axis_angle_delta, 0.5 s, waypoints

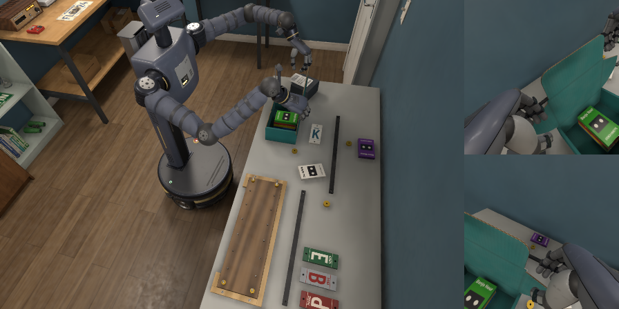R 681 -56 254, -5 33 -94, 98 17 1, 24, tips 15 28 124, 21 66 125, 4 67 126, -13 67 121, -28 69 109. L 613 220 251, 0 -30 -95, -99 15 -4, 22, tips 15 -28 124, 21 -64 125, 4 -66 125, -13 -67 122, -28 -69 109. Base. Camera 836 -947 1135, -29 53 -80, 92 39 -8

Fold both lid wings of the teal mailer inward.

right position: 1.3 -0.3 0.3; rotation: 0.17 0.13 -0.98 3.3; thumb: 0.0 0.0 0.0; index: 0.0 0.0 0.0; middle: 0.0 0.0 0.0; ring: 0.0 0.0 0.0; little: 0.0 0.0 0.0
left position: 4.8 0.4 0.6; rotation: -0.20 0.16 0.97 15.4; gripper: 2.4; thumb: 0.0 0.1 0.1; index: 0.0 -0.3 0.1; middle: 0.0 -0.1 0.1; ring: 0.0 0.0 0.0; little: 0.0 0.0 0.0
base: 0.0 0.0 0.0
